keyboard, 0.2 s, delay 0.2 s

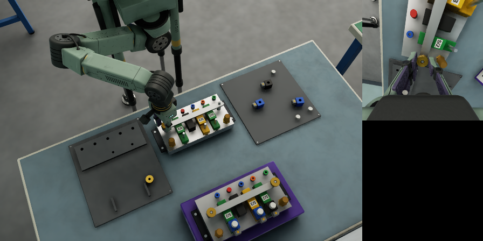R -80 1055 508, 0 100 -1, 64 0 -76, 25. Base. Camera 1149, -2 90 44, 100 2 0

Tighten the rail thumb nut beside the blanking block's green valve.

> s1 e10 x25
